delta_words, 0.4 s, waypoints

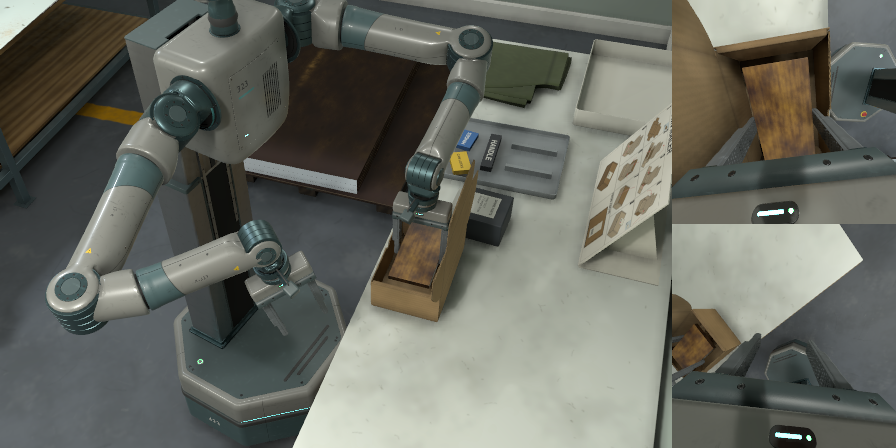R -121 1309 1031, 25 97 8, -89 26 -37, 84. L 148 1404 1297, 0 100 0, -94 0 35, 100. Base. Camera 2290, -3 71 71, 100 4 0

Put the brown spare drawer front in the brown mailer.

R right 1 L down 68 away 1 tipaway 0 close 4 B500500500
